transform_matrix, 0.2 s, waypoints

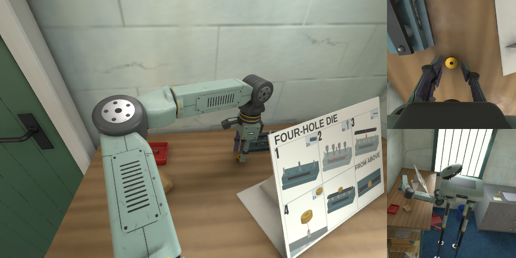R 696 -172 918, 0 0 -100, -100 -2 0, 44. Base. Camera 244 1 1353, 81 1 -59, 1 -100 0
matrix: 0.016 -1.000 0.000 0.696 -1.000 -0.016 0.001 -0.172 -0.001 0.000 -1.000 0.918; gripper: 0.044
base: 0.000 0.000 0.000

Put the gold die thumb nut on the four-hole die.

matrix: 0.012 -1.000 0.001 0.696 -1.000 -0.012 0.002 -0.172 -0.002 -0.001 -1.000 0.901; gripper: 0.041
